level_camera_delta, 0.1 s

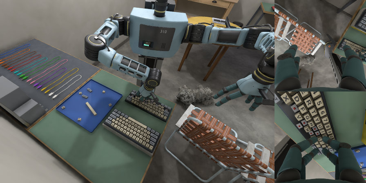R 70 620 472, -15 97 20, -80 0 -60, 10, tips 18 -14 131, 19 13 131, -19 13 131, -19 -13 131. L 416 390 286, 0 100 0, -99 0 13, 112, tips 19 66 131, 19 -66 131, -19 -66 131, -19 66 131. Base. Camera 688, 4 77 64, 100 -6 0

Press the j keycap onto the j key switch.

R447496523501558500505t500498500i500503500m500503500r500497500 L500500500500500500500 B500500500
